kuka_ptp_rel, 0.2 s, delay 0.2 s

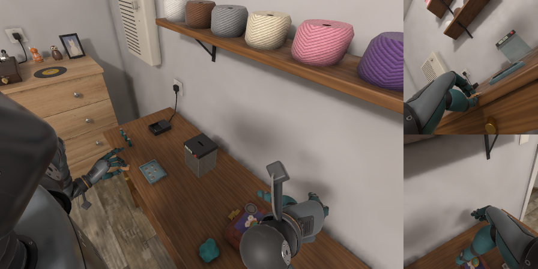R joints 44 32 -34 133 18 -98 110, 490 -90 295, 53 57 -63, 73 -68 -1, 96, tips 15 -12 123, 21 106 124, 4 106 125, -13 107 122, -28 104 102. L joints 16 69 -119 67 112 102 7, 260 497 10, 81 14 -57, -56 -10 -82, 7, tips 18 -40 124, 21 -61 127, 4 -62 125, -15 -127 112, -33 -115 94. Torso joints 706. Camera 175 -159 687, 49 59 -64, 78 -62 2

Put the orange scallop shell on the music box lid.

R: PTP_REL {A1 -0.04, A2 0.04, A3 0.04, A4 0.06, A5 0.03, A6 0.00, A7 0.01}
L: PTP_REL {A1 1.12, A2 3.18, A3 -0.01, A4 4.31, A5 -1.83, A6 0.00, A7 -1.50}
L: GRIP(0.0)
L: SET_thumb({thumb_x 0.7, thumb_y -3.6, thumb_z -0.7})
